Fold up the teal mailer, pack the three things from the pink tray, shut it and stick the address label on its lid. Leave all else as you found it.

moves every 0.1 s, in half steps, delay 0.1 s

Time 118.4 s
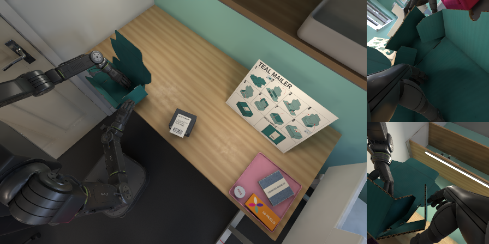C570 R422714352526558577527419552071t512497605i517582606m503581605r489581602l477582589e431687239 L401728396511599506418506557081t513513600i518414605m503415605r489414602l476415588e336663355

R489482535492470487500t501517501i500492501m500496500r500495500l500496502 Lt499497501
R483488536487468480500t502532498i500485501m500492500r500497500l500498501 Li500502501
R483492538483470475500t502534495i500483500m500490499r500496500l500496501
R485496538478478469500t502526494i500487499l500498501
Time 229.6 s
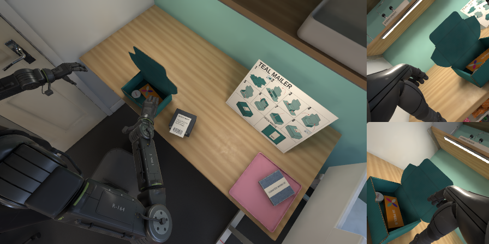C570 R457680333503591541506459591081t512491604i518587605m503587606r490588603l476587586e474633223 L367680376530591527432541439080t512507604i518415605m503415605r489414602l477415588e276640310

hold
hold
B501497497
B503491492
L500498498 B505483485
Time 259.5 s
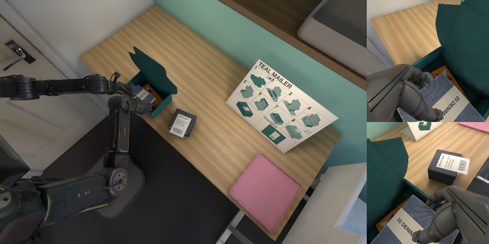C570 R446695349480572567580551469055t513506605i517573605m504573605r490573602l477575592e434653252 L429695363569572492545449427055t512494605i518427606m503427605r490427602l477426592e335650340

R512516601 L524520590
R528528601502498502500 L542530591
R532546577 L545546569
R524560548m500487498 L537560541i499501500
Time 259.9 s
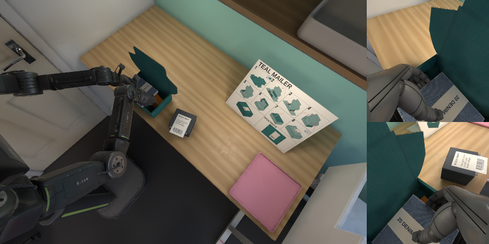C570 R449699364479572566580552469056t513506605i517573605m504574606r490573602l477575592e432648265 L433699378569572492545448427056t512494605i518426606m503426605r490426602l477426592e339647343

R511570524e488470557 L524570515m500512499e556486490
R500574512m499487498e491470551 L514574502i499502499m500513498
R493566505e493468550 L509566495
R493554505m500486498e492470545 L507554495
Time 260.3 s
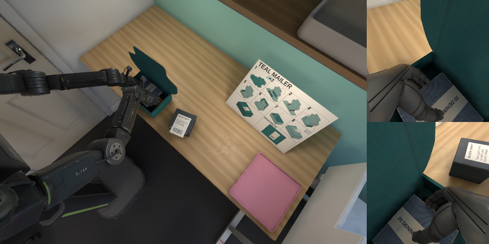C570 R452711369478572566580552470056t513506605i517573605m503575605r489573602l477575592e430644275 L436711382569572492545448427056t512494605i517427605m503425605r490426602l477426592e348644342

R495534503e493474537 L505536495m501514498r499501499
R496520501m501485498e494482527 L505522493
R498508498e500488514 L501510494i500499501m501514498
R501498496e508494503 L499500496
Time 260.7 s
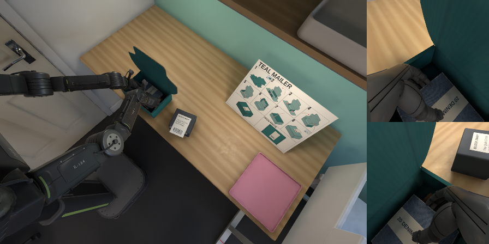C570 R453717369479572567580552470055t513506605i517573605m503573605r490573602l477575592e430640280 L436717383569572492544449427054t512494605i517429604m503426605r489427602l477426592e353644340

R501484496 L497486495i500498501r501500501
R499464496 L497466495i500496500m500513498
R493430493m500491499 L495432491
R490404486t500498499i500502500m500495499r500503500l500502499 L492404487498502498500t500503500i500496500m500506500r500497500l499496499
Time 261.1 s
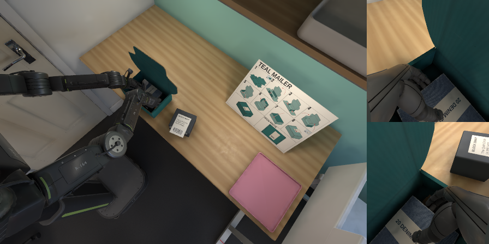C570 R453715368479572566580552470053t513506605i517573605m503569605r490573602l477575592e432640278 L435715383569572492545449427053t512494605i518427605m504431605r490427602l477426592e351644341

R488410484502496500500t500492500i500508501m500502501r500508500l500507497 L488412484500504498500t500508500i500492500m500499501r500492500l500493497
R489436478498494498500m500505501r500508500 L482438485502508500500i500493500m500496501l499493497
R496464473495486491500i500505500m500507501 L475466490507514507500i500496500m500494501l500495498
R502480468492478485500m500508500l500501500 L466480497514522512500m500492500e465494521
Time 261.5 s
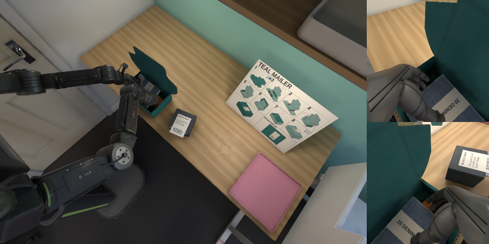C570 R452702365478572566581551471065t513498605i517581606m503572606r489580602l477581589e439643270 L433702381569572491543449425065t512502605i518419605m504429606r490420602l477422591e343645344

R508488461489470478500m500507500 L460488500520530515500m500492500
R508492457487466474500m500506500e537494465 L453490504524534517500
R511492453488464470500 L451492503526536518500m500496500
R513492453488462470500m500502499 L451492503528538518500
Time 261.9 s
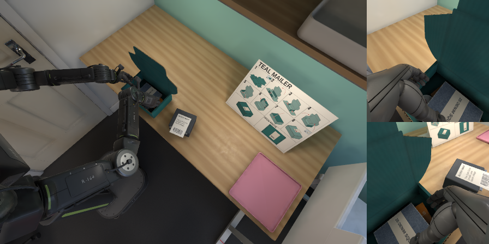C570 R453700359478579558590539482070t513497605i517581605m503580606r489581602l477581589e443643264 L426700381561579489534462414070t512503605i518419606m504421606r490419602l477419589e336645347

R513494453488460470500 L453494502528538516500
R511494453490460470500t500498500i500502500m500502500r500502500l500502499 L454494500528540516500t500502500i500498500m500497500r500498500l500498499
R509494451492460471500m500502500 L454494498526540514500
R507494447492460471500r500502500 L454492494526540514500r500498500
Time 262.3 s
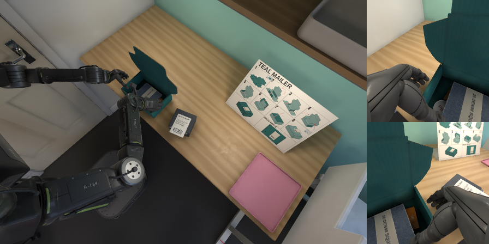C570 R455699351480586547598521502073t513496605i517582605m503582605r489582602l477582589e450642257 L418700382550586490516479404073t512504605i518418606m504418606r490418602l477418589e327643350

R506492444492460471500 L453490489527540512500e447478521
R506490444492460473500 L454490485527540512500
R502488442493460475500 L454490481525542512500
R502488442493458475500e540474445 L452490479524542513500
